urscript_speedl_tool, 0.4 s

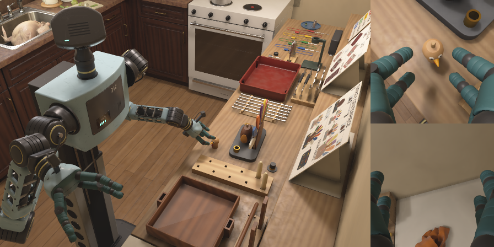R -197 618 487, 76 24 -60, -64 13 -76, 112, tips 19 -66 131, 19 66 131, -19 66 131, -19 -66 131. L 94 1086 1280, 66 71 26, 36 0 -93, 46, tips 18 31 131, 19 -31 131, -19 -31 131, -19 31 131. Base. Camera 1168, 0 62 79, 100 1 0

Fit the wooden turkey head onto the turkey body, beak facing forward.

speedl(in_tool([0.000, 0.000, 0.000, 0.00, 0.00, 0.00]), a=5) # right
rq_move(0) # right
set_thumb([0.000, 0.000, 0.000]) # right
set_index([0.000, 0.000, 0.000]) # right
set_middle([0.000, 0.000, 0.000]) # right
set_ring([0.000, 0.000, 0.000]) # right
speedl(in_tool([0.000, -0.002, 0.021, 0.00, 0.00, 0.00]), a=5) # left
rq_move(150) # left
set_thumb([0.000, 0.000, 0.000]) # left
set_index([0.000, 0.000, 0.000]) # left
set_middle([0.000, 0.000, 0.000]) # left
set_ring([0.000, 0.000, 0.000]) # left
set_base([0.000, 0.000, 0.000])
